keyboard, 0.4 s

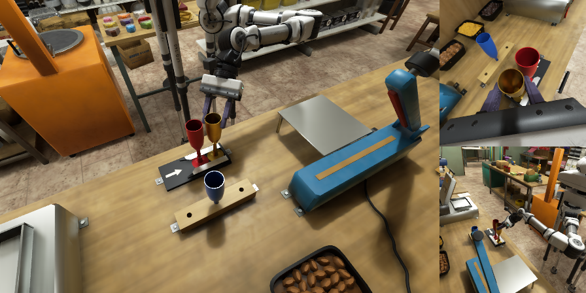R -28 409 429, -26 69 -68, -93 0 36, 45. Base. Camera 572, -2 77 64, 100 3 0

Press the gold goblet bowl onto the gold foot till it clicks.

> d1 r4 w4 z12
